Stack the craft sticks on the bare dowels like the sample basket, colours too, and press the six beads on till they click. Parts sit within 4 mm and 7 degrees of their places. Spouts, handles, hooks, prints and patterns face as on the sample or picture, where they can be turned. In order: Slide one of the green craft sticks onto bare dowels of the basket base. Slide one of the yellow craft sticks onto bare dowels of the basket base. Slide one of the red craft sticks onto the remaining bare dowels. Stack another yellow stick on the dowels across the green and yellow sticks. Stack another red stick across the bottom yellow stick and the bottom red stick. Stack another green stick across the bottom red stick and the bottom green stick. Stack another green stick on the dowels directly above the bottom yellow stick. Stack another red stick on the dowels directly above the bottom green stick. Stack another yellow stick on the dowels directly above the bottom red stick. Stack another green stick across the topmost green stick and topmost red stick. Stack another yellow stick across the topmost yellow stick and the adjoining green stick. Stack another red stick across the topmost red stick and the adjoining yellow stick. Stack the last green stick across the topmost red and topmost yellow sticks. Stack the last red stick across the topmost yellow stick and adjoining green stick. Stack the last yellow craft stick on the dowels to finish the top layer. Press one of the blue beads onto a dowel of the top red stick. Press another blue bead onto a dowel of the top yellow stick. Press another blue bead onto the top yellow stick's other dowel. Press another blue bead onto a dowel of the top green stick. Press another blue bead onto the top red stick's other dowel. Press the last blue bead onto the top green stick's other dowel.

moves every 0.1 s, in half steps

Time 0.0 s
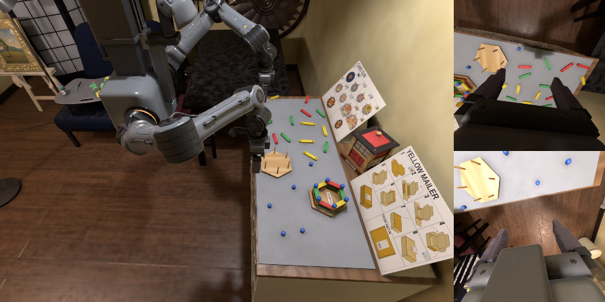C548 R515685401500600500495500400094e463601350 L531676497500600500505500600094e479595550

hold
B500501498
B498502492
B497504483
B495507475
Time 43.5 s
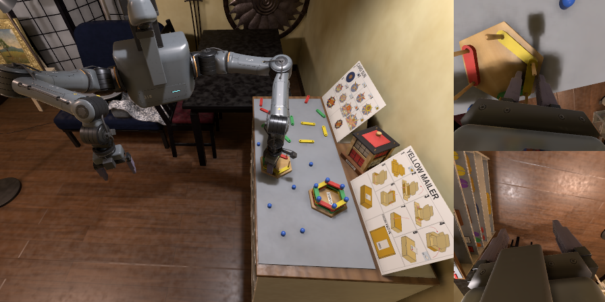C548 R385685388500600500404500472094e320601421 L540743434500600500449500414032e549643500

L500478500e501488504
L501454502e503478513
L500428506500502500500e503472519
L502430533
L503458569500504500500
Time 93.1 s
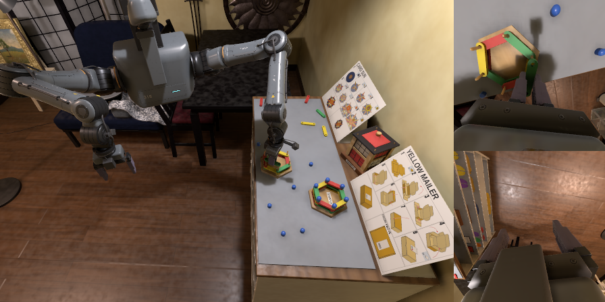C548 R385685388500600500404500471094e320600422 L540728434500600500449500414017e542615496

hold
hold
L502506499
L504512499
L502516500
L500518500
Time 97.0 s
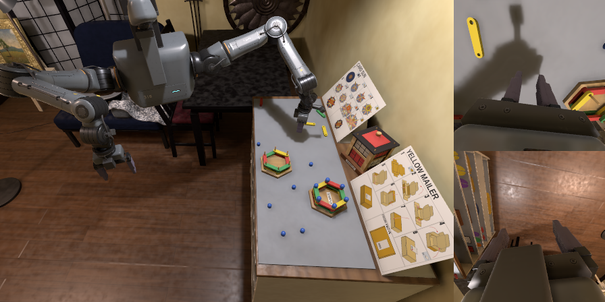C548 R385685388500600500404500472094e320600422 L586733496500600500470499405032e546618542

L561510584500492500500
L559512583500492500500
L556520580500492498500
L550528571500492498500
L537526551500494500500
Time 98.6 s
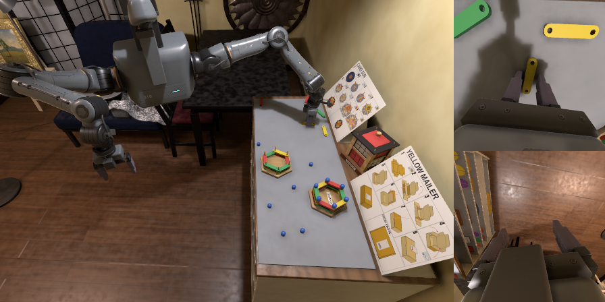C548 R385685388500600500404500472094e320600422 L605747522500600500479500402032e548630544

L500510500
hold
hold
L500500500500500500468
hold
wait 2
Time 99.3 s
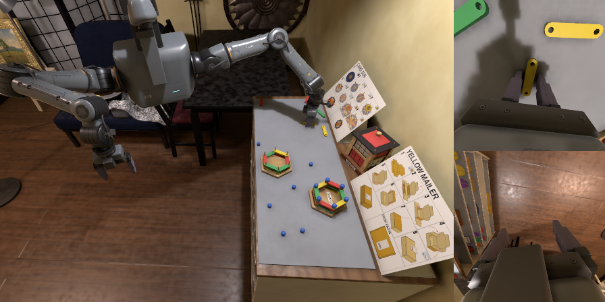C548 R385685388500600500404500472094e320600422 L605749522500600500479500402029e548631544

hold
hold
hold
hold
L500492500
L500478500
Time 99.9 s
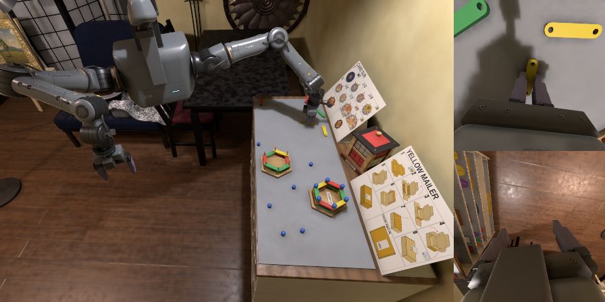C548 R385685388500600500404500472094e320600422 L605747522501600500479500402017e548630544

L499462496500508500500
L496448491500520500500
L489444479500528500500
L480452464500534500500
L470466449501536502500
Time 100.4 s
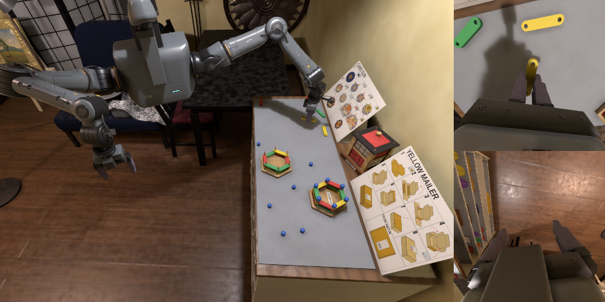C548 R385685388500600500404500472094e320600422 L603735517501600500460500408017e546619543

L463480435501536502500
L459488426500536500500
L456490423500534500500
L456490423500534502500
L458490423500536502500
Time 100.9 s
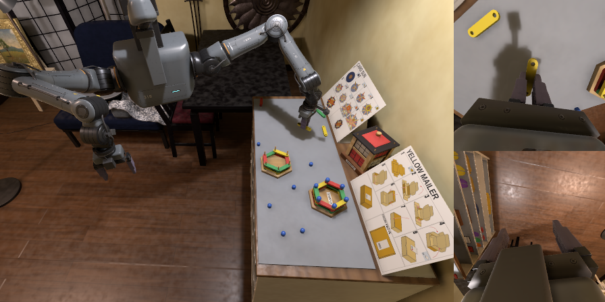C548 R385685388500600500404500472094e320600422 L590731496500600500429500429017e545615537

L458488423500536500500
L458488423498534500500
L458490423498534501500
L460490424500536502500
L458490423500536500500
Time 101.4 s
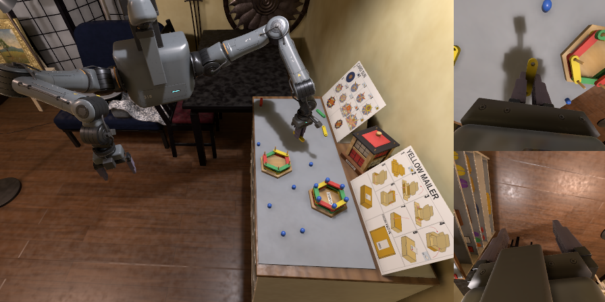C548 R385685388500600500404500472094e320600422 L578728474500600500409500458017e546613528

L458490423500534500500
L457494425500534500500
L457496425500536500500
L459502426500534500500
L462506430500532502500
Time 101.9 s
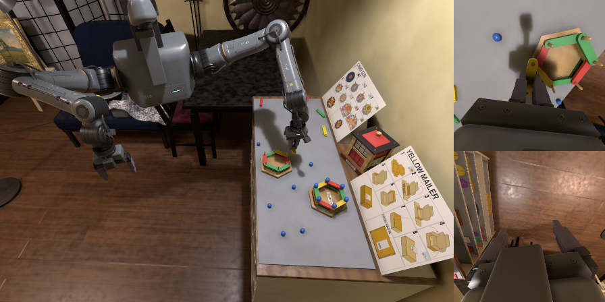C548 R385685388500600500404500472094e320600422 L567727456500600500401500486017e544610511

L469508443498526501500
L479506462498518500500
L488502481500510500500
L496500493
hold
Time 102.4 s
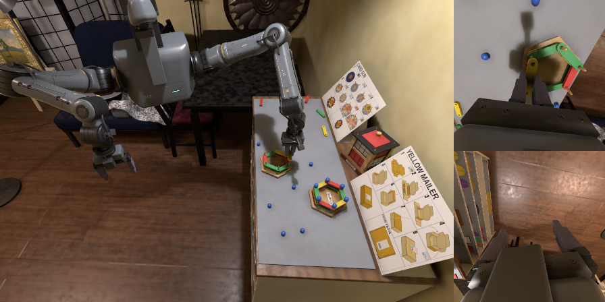C548 R385685388500600500404500471094e320600422 L562728446500600500400500502017e542610502

hold
L502506500
L502514500498498500500
L501516502
L501518502
L500528500
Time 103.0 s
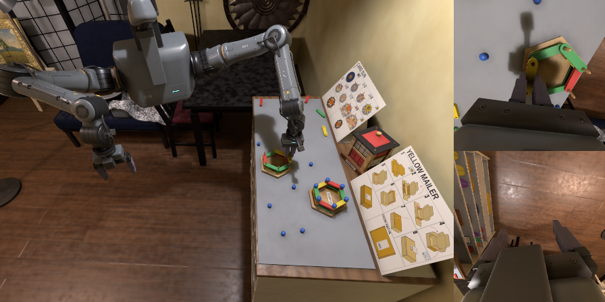C548 R385685388500600500404500472094e320600422 L562731447500600499400500501017e542612502

L500536500500500498500
L500532500
L500520498
L500508500
L500502500
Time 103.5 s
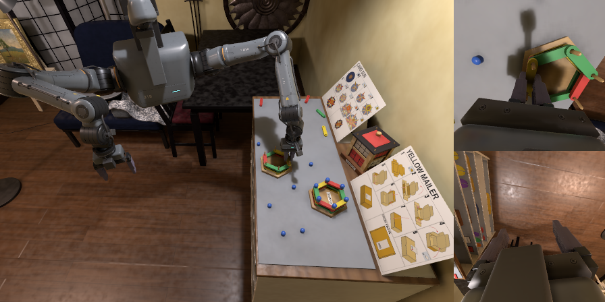C548 R385685388500600500404500472094e320600422 L562738447501600499400501501017e543616499

L500500500
hold
L500500500500500500515
hold
hold
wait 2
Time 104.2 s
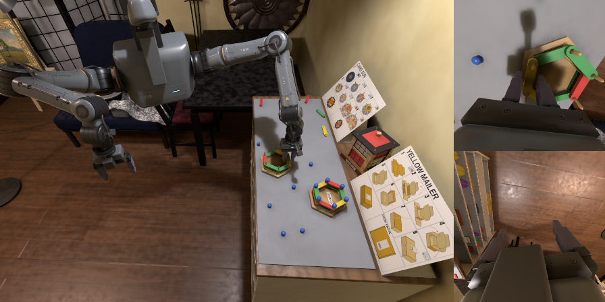C548 R385685388500600500404500472094e320600422 L562738447501600499400501501032e543616499

hold
L500498500
L500486500
L499470504
L498450518
L495440536500502500500
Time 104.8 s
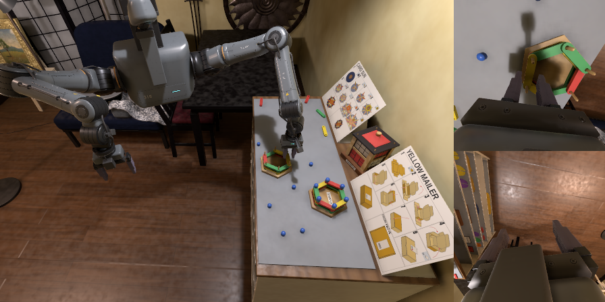C548 R385684388500600500404500472094e320600422 L562732448501600499400501501032e543612503

L491462568502504500500
L485492593502504500500
L482508605e503490587
L480508604500502502500e496486581
L480508602500504502500e488478573
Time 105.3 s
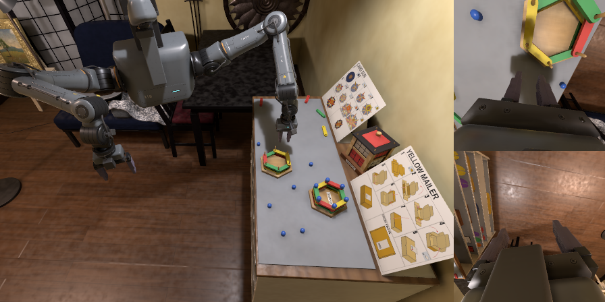C548 R385685388500600500404500471094e320600422 L559728469501600499400501503032e543606525

L482508603500504500500
L484506605
L482506605502502500500
L482508605502504500500
L484508605
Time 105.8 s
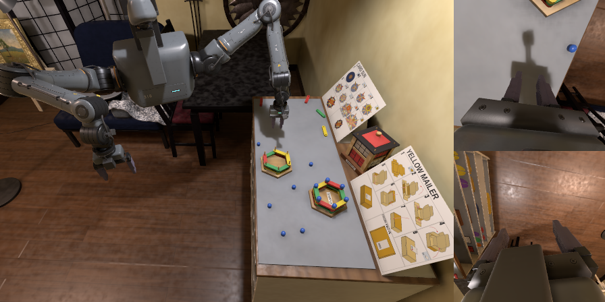C548 R385685388500600500404500472094e320600422 L553730501500600499400500507032e536597540

L484506605502502500500
L484506605502504500500
L482508605500504500500
L482508605
L482508605500502500500
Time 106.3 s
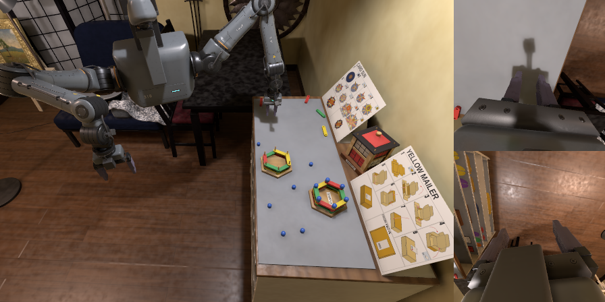C548 R385685388500600500404500472094e320600422 L549732530500600499400500510032e529591548

L482506605502504500500
L482506605
L482508603500504500500
L482508603
L482512603500502500500
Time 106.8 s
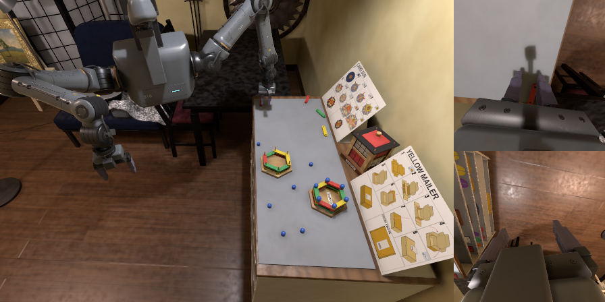C548 R385685388500600500404500472094e320600422 L544734555500600500401500513032e526590553

L484520597500502500500
L485526585502504500500
L489524561
L493520535
L498512516500500500500
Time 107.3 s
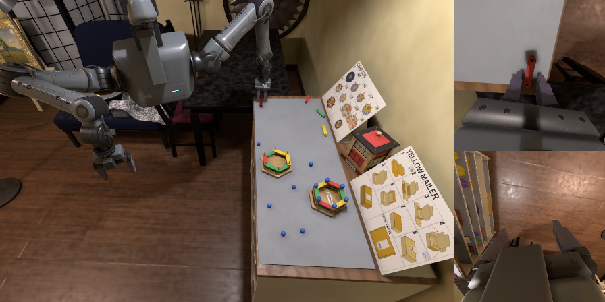C548 R385685388500600500404500472094e320600422 L541740578500600500401500515032e529597558

hold
hold
hold
L500508500
L500518500
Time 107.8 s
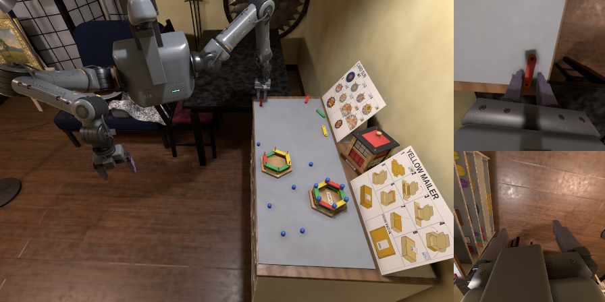C548 R385685388500600500404500472094e320600422 L541742579500600500401500515032e530599558

L500528498
L500532498
L500528498
L500520498
L500510500
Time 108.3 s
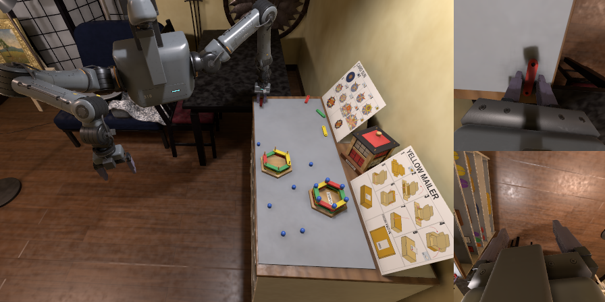C548 R385685388500600500404500472094e320600422 L541749578500600500401500515032e533605560

hold
hold
L500498500500500500468
hold
hold
hold
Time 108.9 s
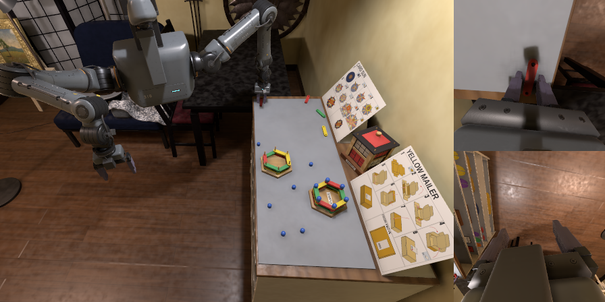C548 R385685388500600500404500472094e320600422 L541748578500600500401500515032e533605560

hold
hold
hold
hold
L500498500
L500488500e489488503
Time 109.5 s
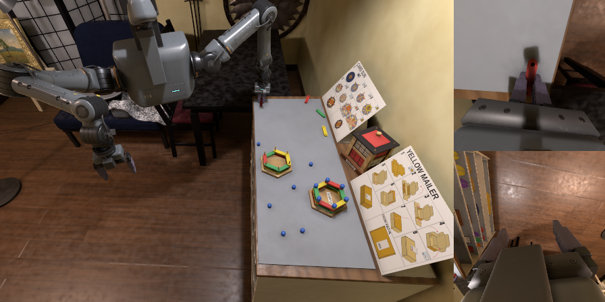C548 R385685388500600500404500472094e320600422 L541748578500600500401500515017e533605559

L500472498500502500500
L500446485500510500500
L501430471500518500500
L501444440500522502500
L502468412500522502500
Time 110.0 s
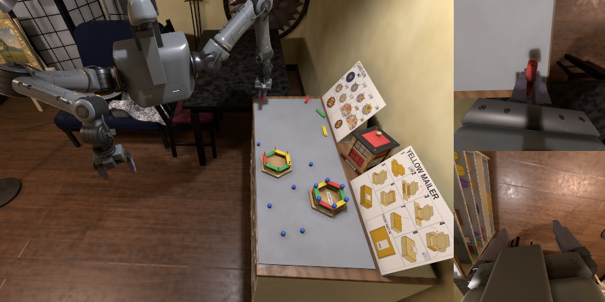C548 R385685389500600500404500472094e320600422 L541734569500600500404500529017e526592554

L501484399500522500500e493474471
L501490397500522500500
L501492397500520500500
L501492397498520500500
L501492397498520500500
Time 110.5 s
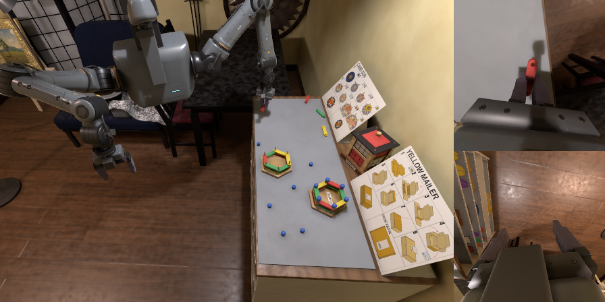C548 R385685388500600500404500472094e320600422 L541731540500600500412500547017e526587546

L501492397500520500500
L501490397500520500500
L499490397500520502500
L501492397500522500500
L502492395498522500500
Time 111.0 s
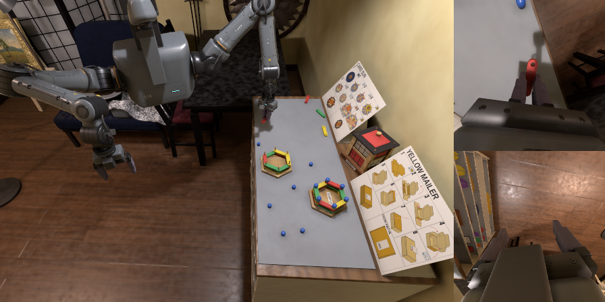C548 R385685388500600500404500472094e320600422 L541729512500600500423500564017e529588538

L502492395498520500500
L501492397500520500500
L501490397500520500500
L499492397500520500500e518518447
L502494395498522500500e514518436
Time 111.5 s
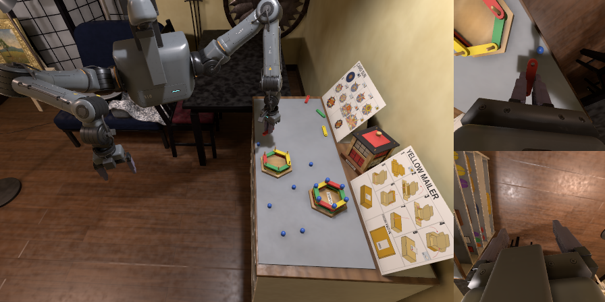C548 R385685388500600500404500472094e320600422 L541727486500600500435500576017e535593526

L502498395498522500500
L500504401500520500500
L500508411500518500500
L500508434498512501500
L500506459498508500500
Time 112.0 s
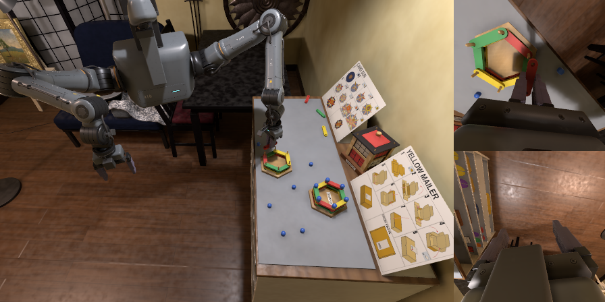C548 R385684388500600500404500472094e320600422 L541728461500600500450500586017e537599508

L501502482
hold
hold
hold
L500506500
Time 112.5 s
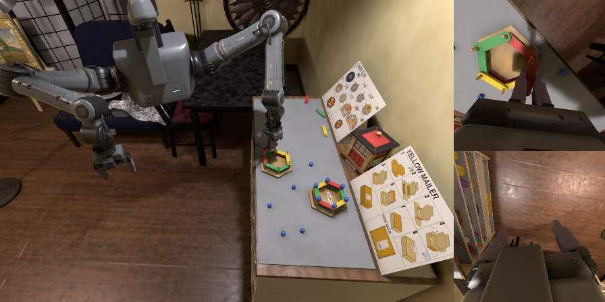C548 R385685388500600500404500471094e320600422 L541728459500600500451500587017e537599506

L500514500502500500500
L500516500
L500516500
L500526500
L500536500
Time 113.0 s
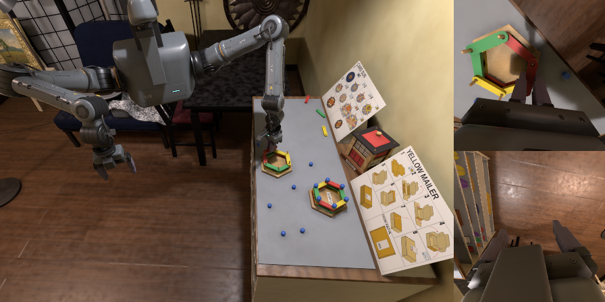C548 R385685388500600500404500472094e320600422 L541734459500600501451499587017e538602503

L500530500
L500520500
L500510500
hold
hold
L500500500500498500515
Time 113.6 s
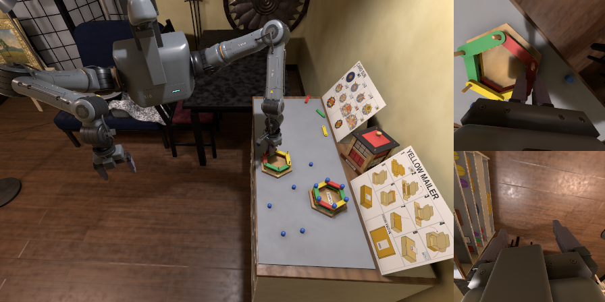C548 R385685388500600500404500471094e320600422 L541738459500600500451500587017e540606501

hold
hold
hold
hold
hold
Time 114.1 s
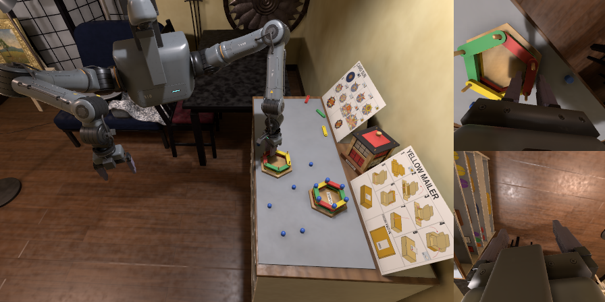C548 R385685388500600500404500472094e320600422 L541738459500600500450500587032e540606501

L500492500
L500478500
L505460505500494500500
L515444514498484501500
L535450534497474503500
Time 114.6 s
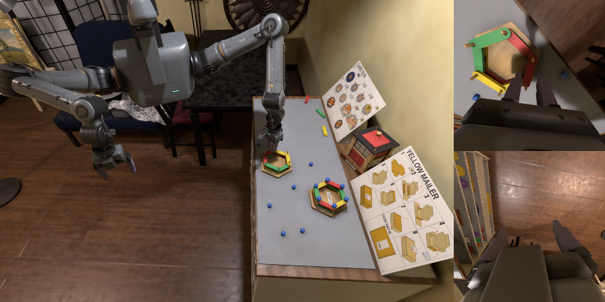C548 R385684388500600500404500472094e320600422 L542730460500600500445500584032e538601508

L556478557499468504500
L571500572497464503500e507504568
L574508575497464503500
L576508575497466503500
L578508575495466503500
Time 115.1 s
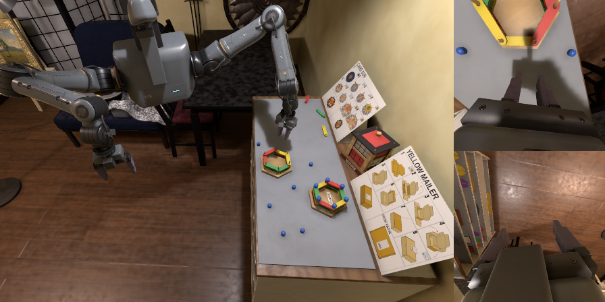C548 R385685388500600500404500472094e320600422 L561728479497600496421500562032e540601526

L576508575495466503500
L575508577498466501500
L576508575496466501500
L576506573496466501500
L576506575496466501500
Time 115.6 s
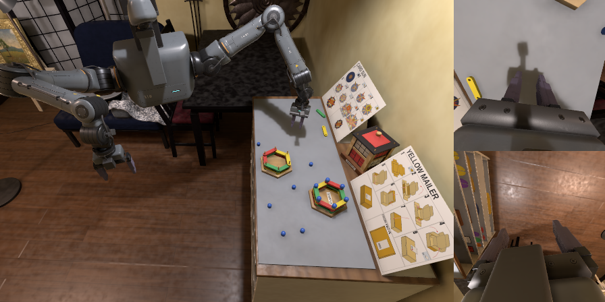C548 R385685388500600500404500472094e320600422 L582730499496599491406500533032e541605538

L576508575496466501500
L578508575496466501500
L578508575496466499500
L578506575494466499500
L576506573494466499500
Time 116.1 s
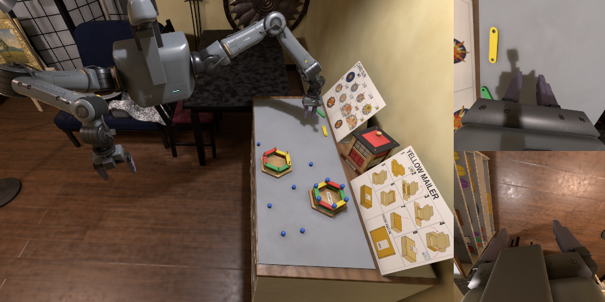C548 R385685388500600500404500472094e320600422 L604732520499599485400499501032e543614545

L578508574496466499500
L578510575496466499500
L574516573495466497500
L570524567495468497500
L555528553497474497500
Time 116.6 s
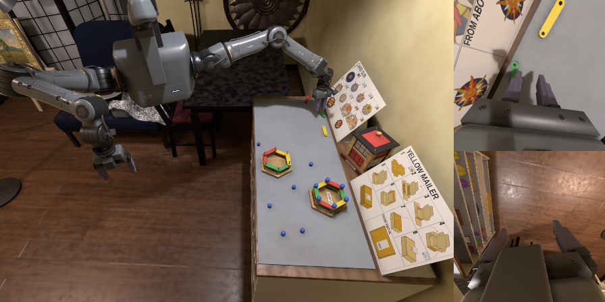C548 R385685388500600500404500471094e320600422 L625736540506598481405499469032e547631548

L537524534499482498500
L520516518500490498500
L509506506500496500500
hold
hold
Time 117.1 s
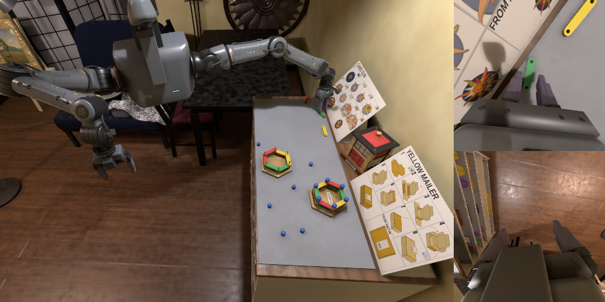C548 R385685388500600500404500472094e320600422 L630740545508598481408499460032e549640547

L500500500500500498500
hold
hold
L500510500
L500520500
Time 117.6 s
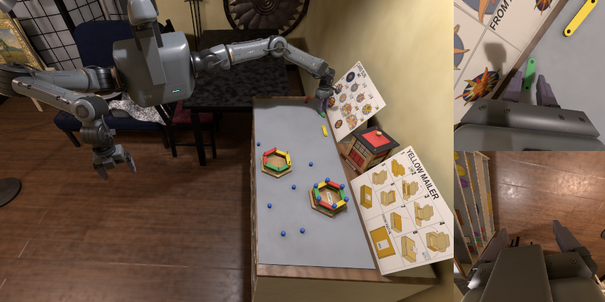C548 R385685388500600500404500472094e320600422 L630740545508598481408500460032e549640547

L498530500
L498532500
L500528498
L500520498
L500510500
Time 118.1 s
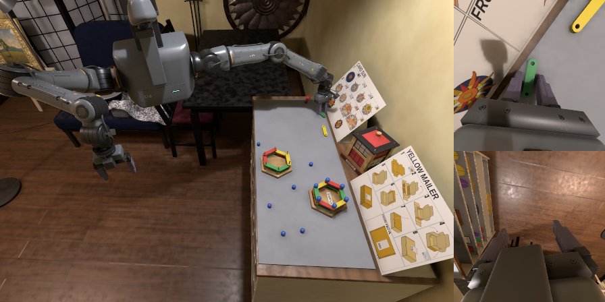C548 R385685388500600500404500472094e320600422 L630748545508598481408500460032e549647546

hold
hold
L500500500500500500468
hold
hold
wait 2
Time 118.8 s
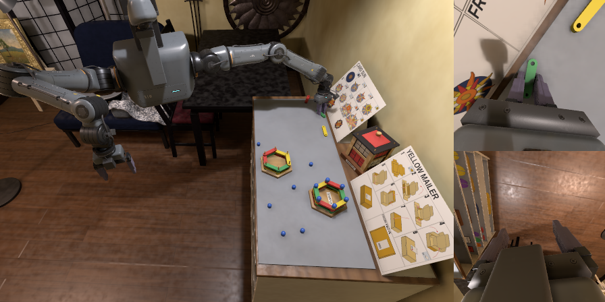C548 R385685388500600500404500472094e320600422 L630748545508598481408500460023e549647546

hold
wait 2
L500498500
L500484500
L499466498500498500500
L491444487500492500500
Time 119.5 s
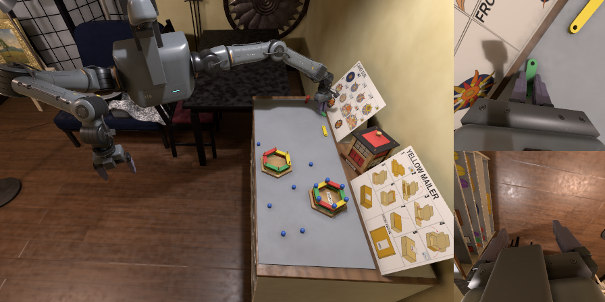C548 R385685388500600500404500472094e320600422 L630745545509598481408500460017e549643547

L478430472500486500500
L457442450500484500500
L438468428500484502500
L428486420500484502500
L428490418500484502500e480454515
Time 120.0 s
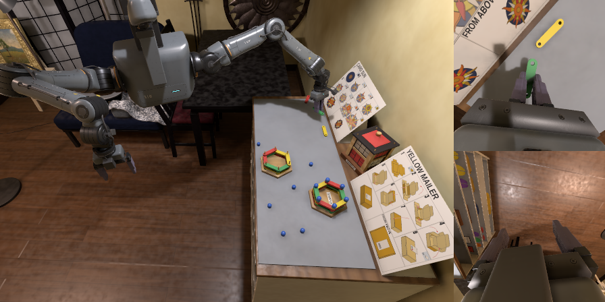C548 R385685388500600500404500472094e320600422 L617732530512598483415501447017e544620551

L430490418500484502500e484468514
L430492418500486502500e487476509
L430492418500486500500
L430490416500484500500
L432490417500484502500
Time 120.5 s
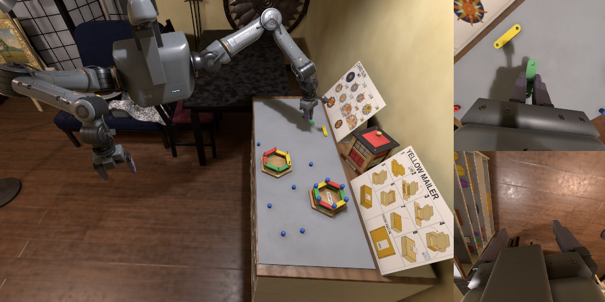C548 R385685388500600500404500472094e320600422 L597730507514598484424501434017e540613554

L432492419500486502500
L430492418500486500500
L430492418500484500500
L430492418500484502500
L430492418500484502500
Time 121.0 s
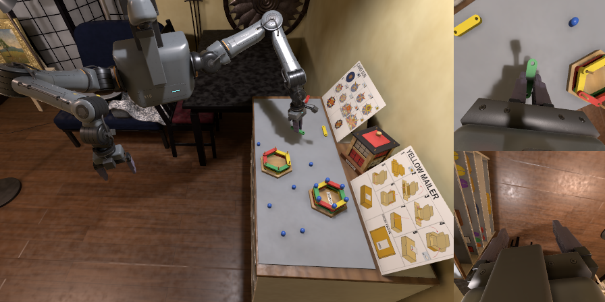C548 R385685388500600500404500472094e320600422 L578727485516598486435500424017e543616551

L430494418500484500500
L430498418500486500500
L433504421500486500500
L440508429500486500500
L455508449500490500500
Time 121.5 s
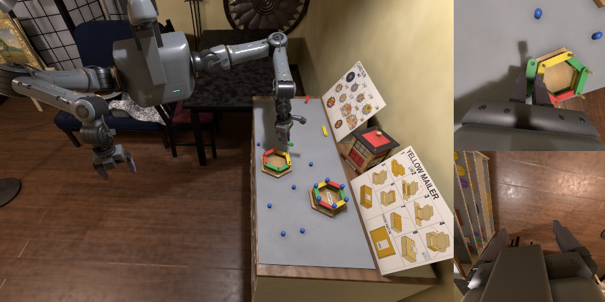C548 R385685388500600500404500472094e320600422 L559727463518598488446500416017e550641541

L473506468502494500500
L489504485e502540482
L497502495
hold
hold
